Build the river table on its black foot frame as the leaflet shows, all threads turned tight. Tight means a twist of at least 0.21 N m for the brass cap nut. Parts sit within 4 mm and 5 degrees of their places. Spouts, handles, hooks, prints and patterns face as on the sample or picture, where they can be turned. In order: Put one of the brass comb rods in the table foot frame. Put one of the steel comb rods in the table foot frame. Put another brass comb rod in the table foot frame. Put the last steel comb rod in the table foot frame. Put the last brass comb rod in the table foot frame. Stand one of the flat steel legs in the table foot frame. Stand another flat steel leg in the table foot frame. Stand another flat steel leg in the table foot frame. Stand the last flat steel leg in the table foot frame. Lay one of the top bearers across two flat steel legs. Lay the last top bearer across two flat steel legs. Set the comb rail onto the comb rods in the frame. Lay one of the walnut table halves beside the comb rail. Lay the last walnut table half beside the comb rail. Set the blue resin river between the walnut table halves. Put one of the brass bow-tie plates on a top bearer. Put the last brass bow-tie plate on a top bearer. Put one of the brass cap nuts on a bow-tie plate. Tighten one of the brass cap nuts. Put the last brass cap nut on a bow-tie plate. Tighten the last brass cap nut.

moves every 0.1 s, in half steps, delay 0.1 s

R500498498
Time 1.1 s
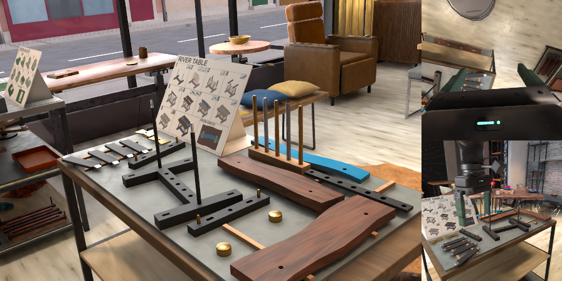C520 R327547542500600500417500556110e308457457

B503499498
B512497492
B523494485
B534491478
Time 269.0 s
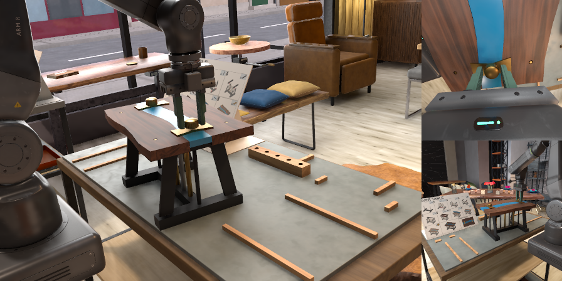C520 R482572474500600500587500549038e414456449

R500498498500392500500
R500500498500390500500
R500500500500390500500
R498498500500390500500
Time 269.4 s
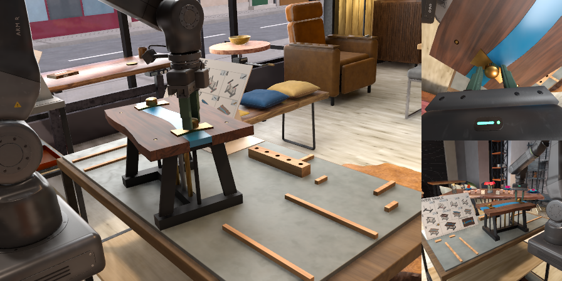C520 R482572474500600500522500598038e414456449

R498498500500390500500
R498498500500392500500
R500500500500392500500
R500500498500390500500
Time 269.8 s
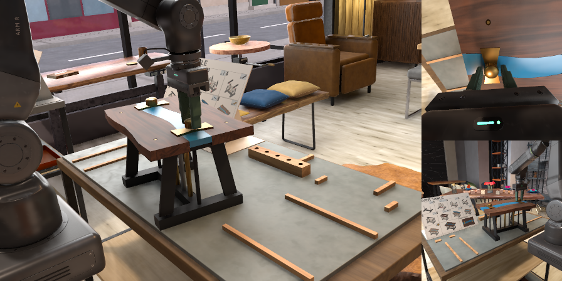C520 R482571474500600500443500582038e414456449

R498498498500390500500
R498498500500392500500
R500498500500392500500
R500500500500390500500
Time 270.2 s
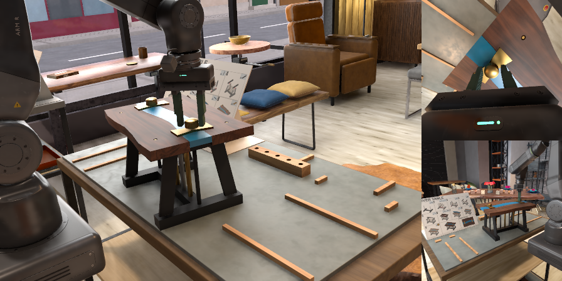C520 R482571474500600500401500513038e414456449

R498500500500390498500
R498498500500390498500
R498498498500390500500
R500498498500392500500
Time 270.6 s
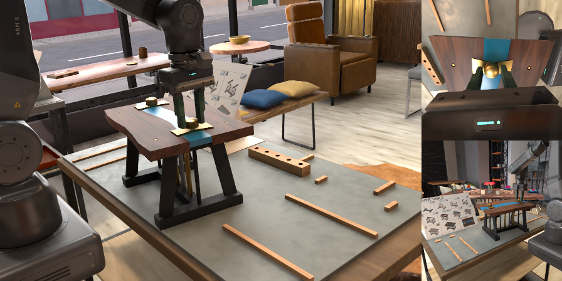C520 R482571474500600500432500427038e414456449

R500500500500392500500
R500500500500390500500
R498498500500390500500
R498498500500398500500
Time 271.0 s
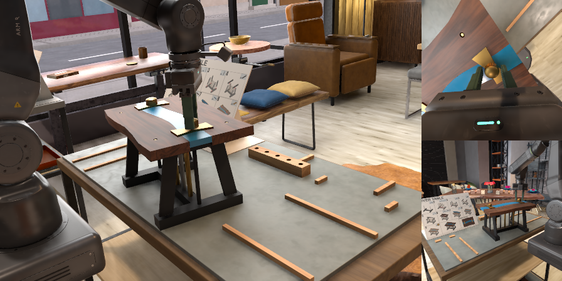C520 R482571474500600500498500400038e414456449

R498498500500438500500
R500500500500478500500
hold
R500500498500500500462
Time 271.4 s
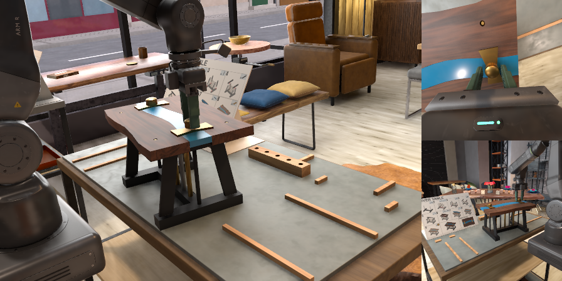C520 R482571474500600500536500407038e414456449

hold
hold
R498498500
hold
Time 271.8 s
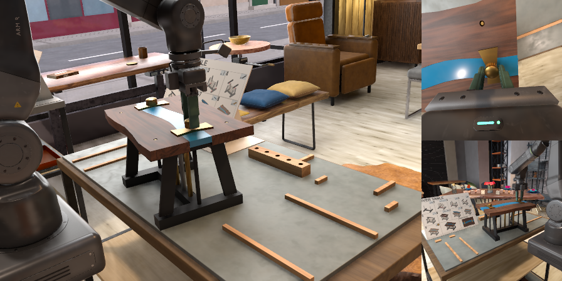C520 R482571474500600500536500407030e414456449

hold
R498498500500548500500
R498498500500594498500
R498498500500608498500
R498498500500608500500
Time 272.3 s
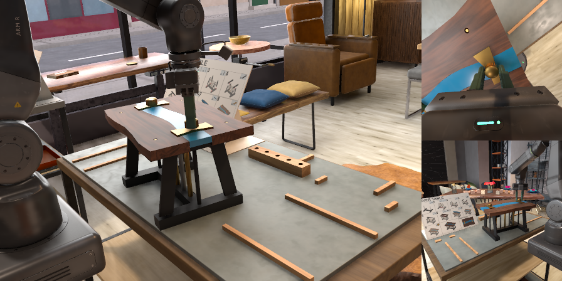C520 R482571474500600500481500402029e414456449

R498498500500610500500
R498498500500610500500
R498498500500610500500
R498498500500610500500
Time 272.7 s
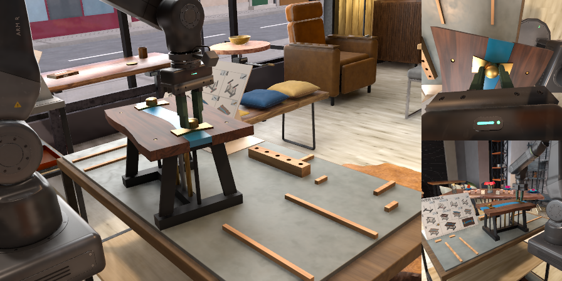C520 R482571474500600500420500440029e414456449

R498498500500608500500
R498498500500608500500
R498500500500610500500
R498500500500610500500
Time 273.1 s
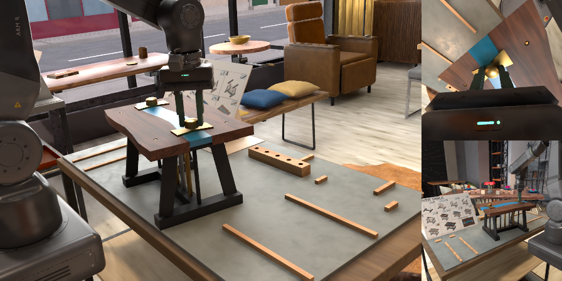C520 R482571474500600500404500529029e414456449

R498500500500610500500
R498500500500610500500
R498500500500610500500
R498500500500608500500
